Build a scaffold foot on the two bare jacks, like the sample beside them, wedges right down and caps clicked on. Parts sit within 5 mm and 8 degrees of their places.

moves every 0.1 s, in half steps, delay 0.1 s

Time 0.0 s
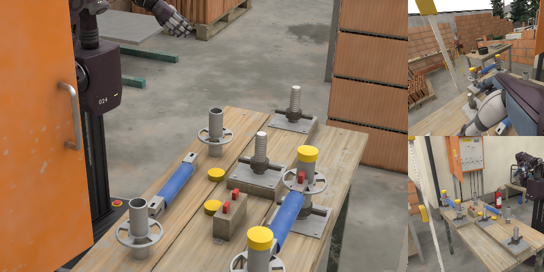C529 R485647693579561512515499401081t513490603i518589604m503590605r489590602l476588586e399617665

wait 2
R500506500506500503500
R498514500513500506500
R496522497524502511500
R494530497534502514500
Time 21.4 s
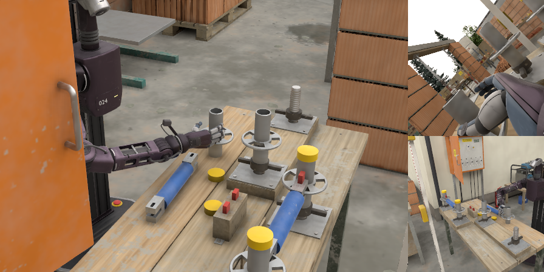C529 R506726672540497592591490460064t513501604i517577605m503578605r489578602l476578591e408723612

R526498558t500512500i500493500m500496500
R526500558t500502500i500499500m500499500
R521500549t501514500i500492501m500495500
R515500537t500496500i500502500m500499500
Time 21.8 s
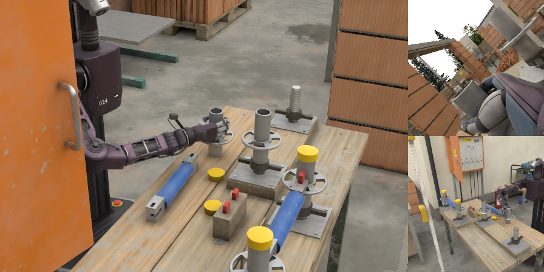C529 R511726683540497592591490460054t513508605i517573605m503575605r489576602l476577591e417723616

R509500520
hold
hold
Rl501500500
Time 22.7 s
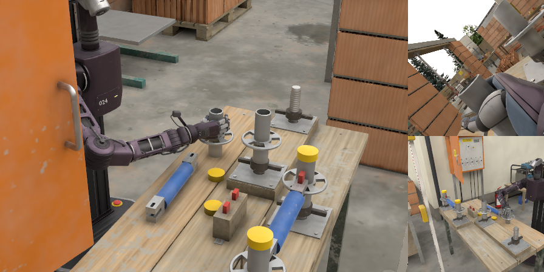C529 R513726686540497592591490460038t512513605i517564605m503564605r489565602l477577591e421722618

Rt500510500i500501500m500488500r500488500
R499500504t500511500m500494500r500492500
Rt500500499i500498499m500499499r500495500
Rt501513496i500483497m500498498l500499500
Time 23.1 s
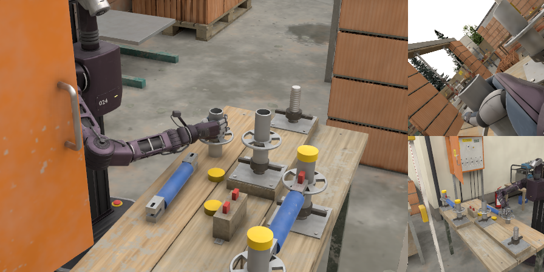C529 R513726687540497592591490460024t513521605i517564605m503553605r490553602l477577591e421722618

Rt503528488i500475494m501493497r500496499l500498501
Rt505538480i499475491m501490495r501493498l500497501
Rt504535482m500493497l500497501
Rt503531485i499481494r501494498
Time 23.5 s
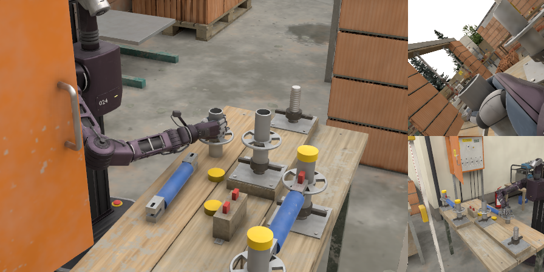C529 R513726687540497591591490460009t514528601i516554603m504546602r490550602l477575592e421722618

Rt503528487m500498500r500494498l501497501
R498500502500500502500t503529486r500495498
hold
Rr500497499l501499500
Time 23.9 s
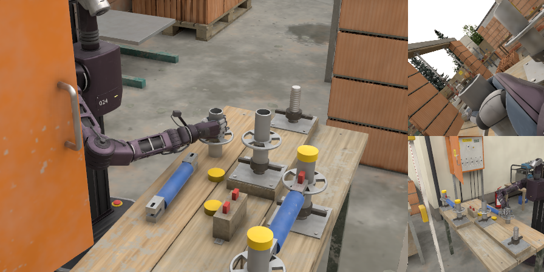C529 R513726687540498592591491460010t514527602i516554603m504546602r490548601l476574592e421721618

R498498500
R500488500
R500476500
R502464500
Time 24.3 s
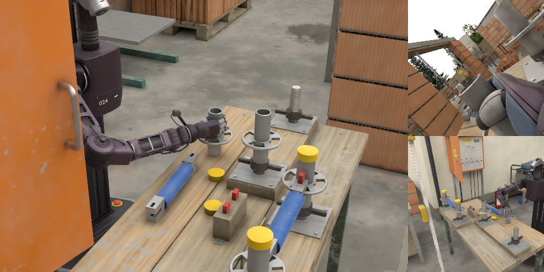C529 R513725687540498592591491460010t513527602i516554603m504545602r489548601l476574592e421721618

R500460502
R497470504t502530486i501483495l502500500
hold
R500492502
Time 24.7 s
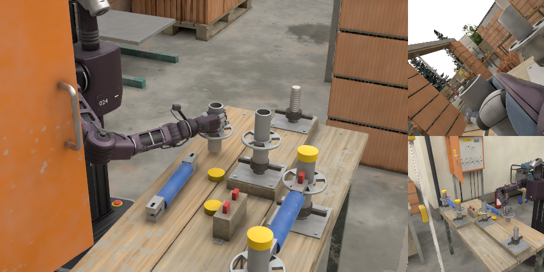C529 R513720687540497592591491460010t512527601i516554603m504545602r489548601l476574592e422715616

hold
R500494502496500499500
hold
R500492502
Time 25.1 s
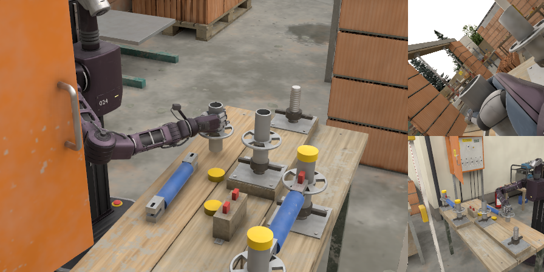C529 R513719687540497592591491460010t511527601i516554603m504545602r489549601l476575592e422715616

R500484502e502482500
R499470504t504530487m500498498r501496499l502499500e502470500
R499456504e502454498
R497448504e503442496
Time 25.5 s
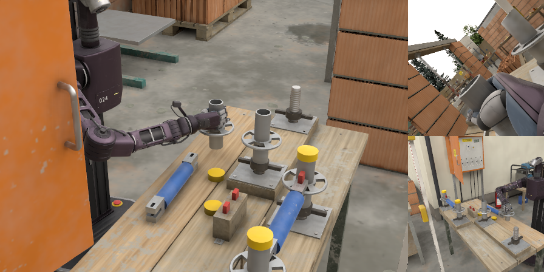C529 R513716687540497591591490460010t511527601i516554603m504545601r489549601l477576591e422713616

R498438502e503434494
R498446502e503442496
R500454502e502450498
R500458502e502454500
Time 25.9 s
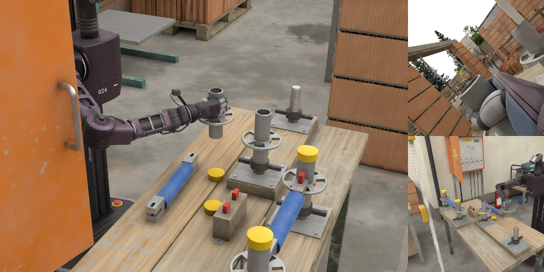C529 R513706687540497592591490460010t511527602i516554603m504545601r490549601l477575591e423702616

R500454502498500502500t505530487m500499500l501500500e502450500
R500448502e502444498
R498452502e502448498
R498454502e502450498
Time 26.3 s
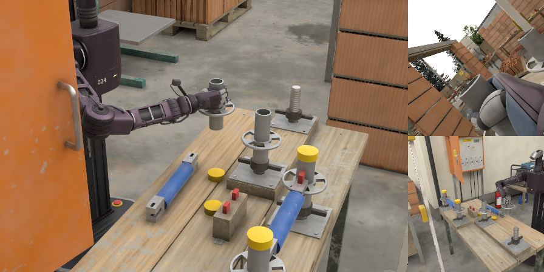C529 R513697687540498591591491460010t512527602i516554603m503545601r490549601l477576591e423694616

R500456502e502452500
R499450504i501484496r500496498l501501500e502448500
R499446504e502444498
R497450504e502446498
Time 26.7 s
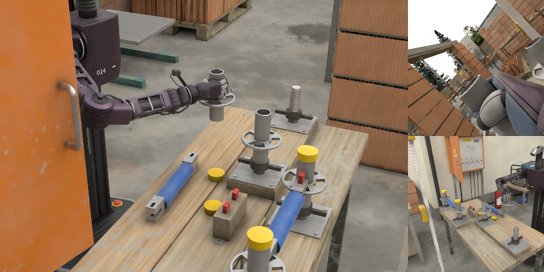C529 R513688687540497591591491460010t511527602i517554603m503545601r489549601l477577591e423685616

R498462502t505529488l500498501e500456500
R500474502e500468502
R500484502e500486502
Rt506529488l500501500e502494500
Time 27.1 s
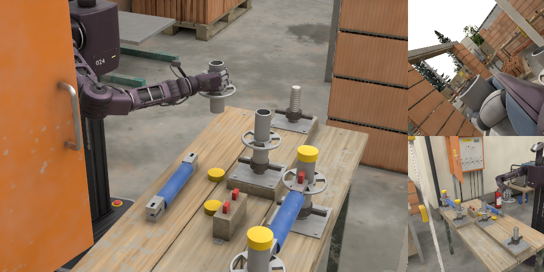C529 R513682687540498591591491460011t511526602i518554604m503545601r489549601l477577591e422678616

Re502494498
Re502490498
Re502490498
Re502490498
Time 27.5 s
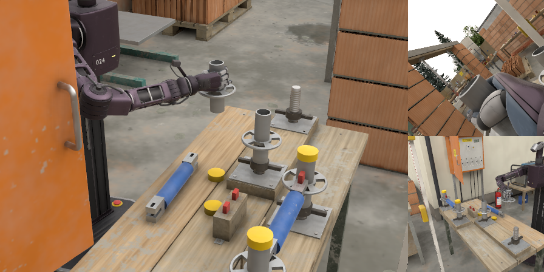C529 R513682687540497591591491460011t511526602i518554604m504545601r489549601l477578591e422678616

Re504492499
Re502492498
Re502492498 B501504500
Re502490498 B503514500
Rt506529488l501501500e502490498 B506527500
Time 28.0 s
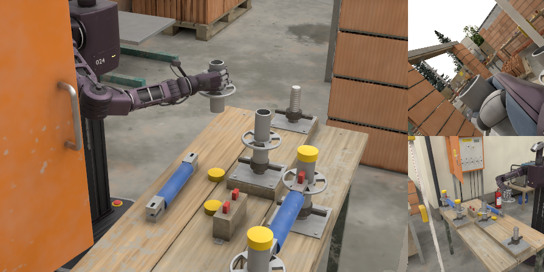C529 R513682687540497591591491460011t511526602i518554604m504545601r489549601l477578591e422678617

Re502492498 B510540500
Re502492498 B512550500
Rt507530487i499483494m500496497r501495498l500499500e497494495 B514557501
Rl500494502e497492495 B514560501
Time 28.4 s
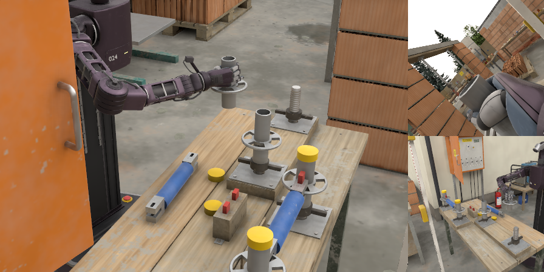C529 R525682697540498591591491460010t511526602i518554604m504545601r489549601l477579590e435678627

Re499490496 B514560500
Ri499485496m501498500e500492498 B513557500
Re500494498 B512549500
Rl501500500e502492498 B510540500
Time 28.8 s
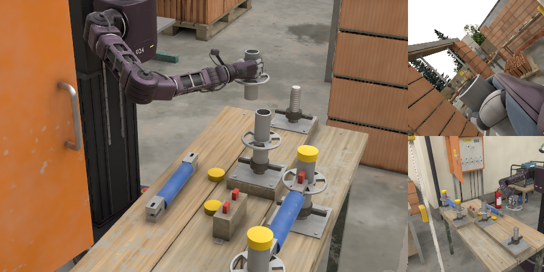C529 R546682714540498592591491460009t513526602i518553603m503544600r490548600l477574592e455678643

Re504490499 B507528500
Re502490498 B503514500
Re502492498
Re502492498
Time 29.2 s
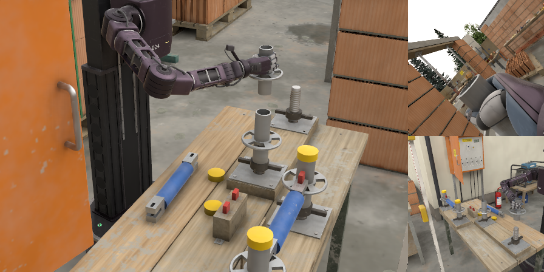C529 R556682723540498592591491460010t513526602i518554603m504544601r490548600l477575592e465678652

Re504490499
Re504490499
Ri499484495r500497499l501500500e506492501
Re502492498
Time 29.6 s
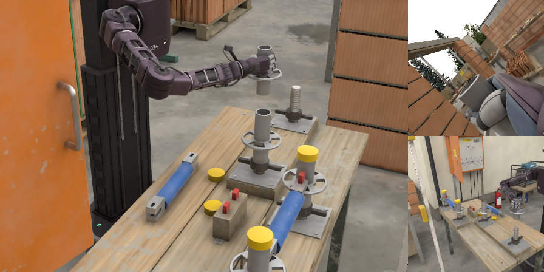C529 R555682722540497592591491460010t513526602i518554603m504544601r490548600l477575592e465678652

Re502492498
Re502492498
Rt505530488l501500500e502490498
Re502490498
Ri499485496l500502499
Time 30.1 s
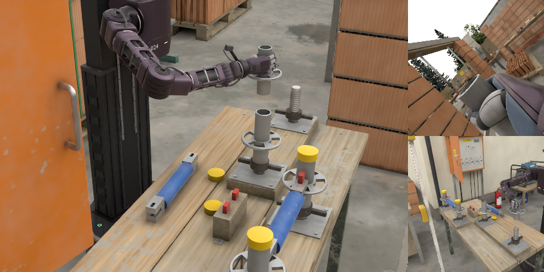C529 R555682722540497592591491460010t513526602i518553603m504544601r490548600l477577591e465678652

hold
hold
R503492505
R513488508498502502500
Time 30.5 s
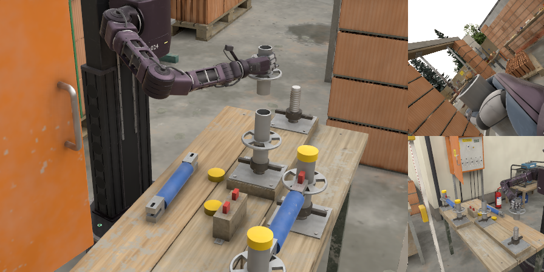C529 R555682722540497592591491460010t513526602i518554603m504544601r490548600l477578591e465678652

R530480512498504502500
R546474517498508500500
R565464522498510500500
R580458527498512502500
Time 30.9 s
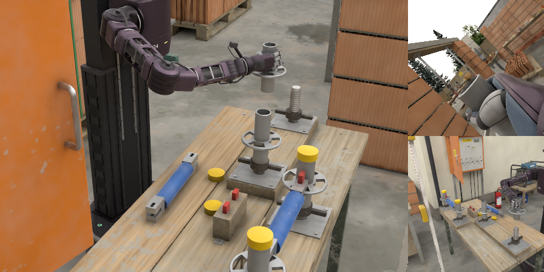C529 R561679724543497590590491457010t513526602i518554603m504544601r490548600l477578591e470675654

R588454529498514502500m500499499l501502499
R586454528498514502500
R575462524498514502500
R560474519498512502500
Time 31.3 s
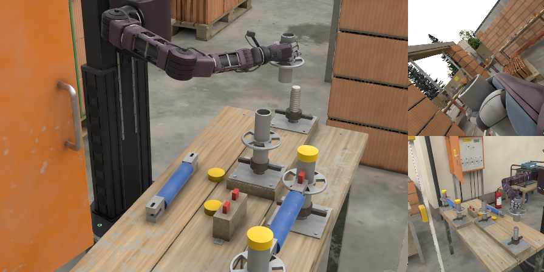C529 R578672729550497587586492450010t513526602i518554603m504544601r490548600l477578590e483667664

R540496514498510500500
R519518506498508500500
R506530501498506502500
R500528502498504502500
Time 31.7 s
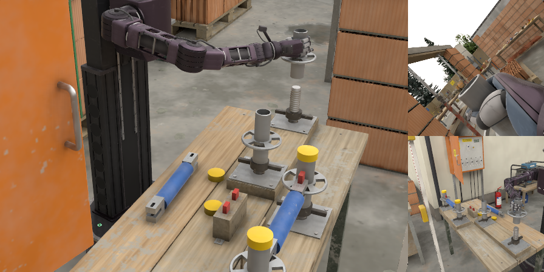C529 R587671732555497583583491445010t513526602i518554603m504545601r490548600l477578590e489666672

R498518502
R498506502498502502500r500498500l501503499
hold
hold
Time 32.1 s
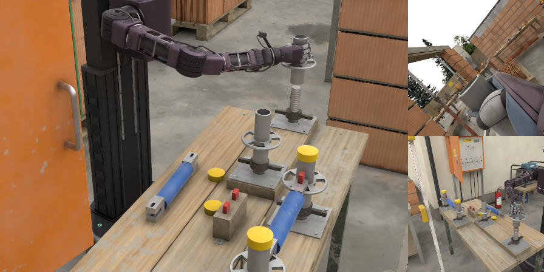C529 R588676732557497582582492443010t513526602i518554603m504545601r490548600l477579590e489670674

Rt505530487i499483495m500497498r501494497l499498501
hold
hold
R496494501m500498499r500497499l501500500
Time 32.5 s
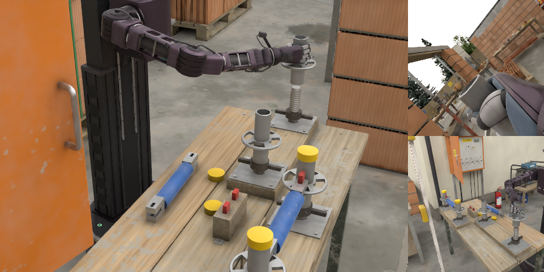C529 R588676732557497582582492443010t512527602i517554603m504544600r490548600l476579590e489669674

hold
R496494501
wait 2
R498504500500500500500
R498514500502500500500
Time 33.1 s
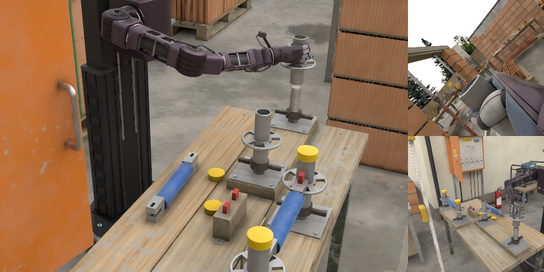C529 R587676732557497582582492443010t512527602i517554603m504544600r490548600l477580590e489669673

R500524500t507530487i500484495m500498500l501501500
R500526502
R498532502500500502500
R498538502m500497498l500497501
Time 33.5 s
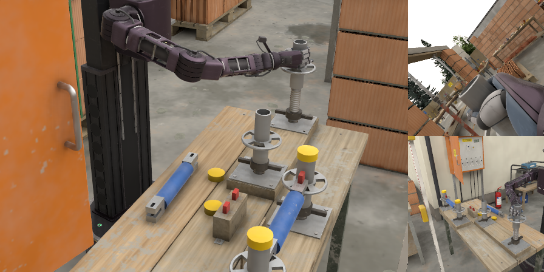C529 R588680732557496582582493443010t512527602i516554603m504545601r490548600l477580590e488675675

R498550502
R498562502e492554523
R497568504e491554527
R497562504e495542528
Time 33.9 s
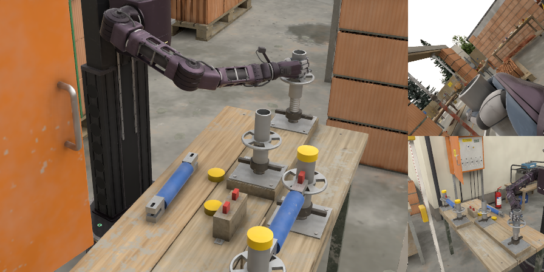C529 R588691731557496582582493443010t513526602i516553603m504544600r490547600l477577591e487684678

R498546502e498526520
R498532502t505530487i501484496m500499500l501501500e501516514
R500520502e504506511
R500516502e504502509
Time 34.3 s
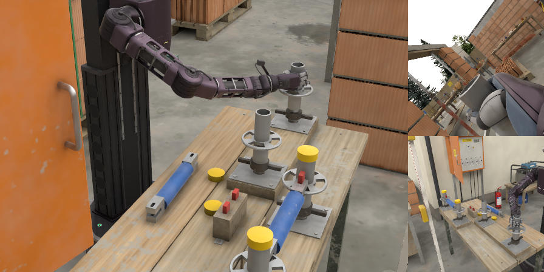C529 R588702732557495582582493443010t513526602i517553603m504544600r490548600l477577591e485691682

R498508500i499484495l500503499e502500502
Re502500500
hold
Rr500497499l501502499
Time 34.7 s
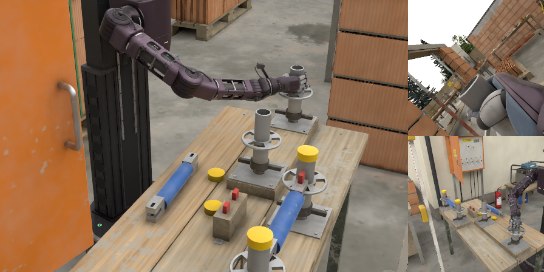C529 R587704732557496582582493443010t512527602i518553603m504545601r490548600l477581589e485692683

Rt506530486m500497498r500496499l500498501
R498496502
hold
Rt505529487i500485496m500498499l501500500
hold
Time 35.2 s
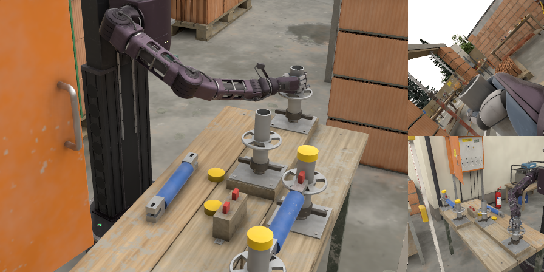C529 R587704732557496582582494443009t513527601i517554603m504544600r489548600l476580590e485692683

R498494502
hold
Ri499485496m500499500l501501499
hold
R498498502500500500500t504521493i499489498r500498499
Rt501506498i500497499m500499499r500499500l500501500
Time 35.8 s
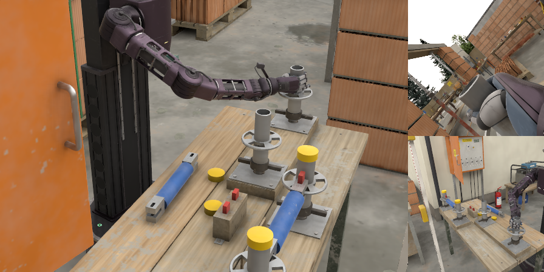C529 R587704732557496582582494443010t512527602i518554604m504545601r489548600l477581589e485692683

Rt500499500i500501500m500501500r500501500
Rt500498500i501502500m500503500r500503500l500503499
Rt501496501i501505501m500507501r500506500l500504498
Rt501480502i500520501m500527503r499526501l500504498
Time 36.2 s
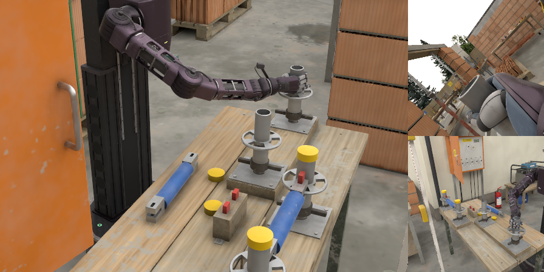C529 R587704732557495582582494443016t511523602i518557604m504546601r489550600l477582589e485692683

Rt502471501i499526500m500530504r499524502l500503498
Rt501480501i499527498r500516501l500504498
Rt500492500i499515498m499511501r501510500l500503498
Ri500498500r501506500l500504498
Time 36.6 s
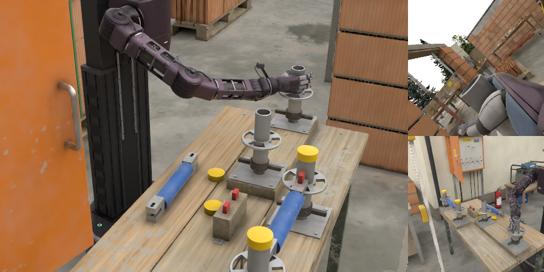C529 R587704732557495582582494443068t513499604i518584605m504575605r489574602l476586587e485692683

R496500499t500501500i500491501
R490502486i500492501
R481504470500500498500
R465502449l500499501
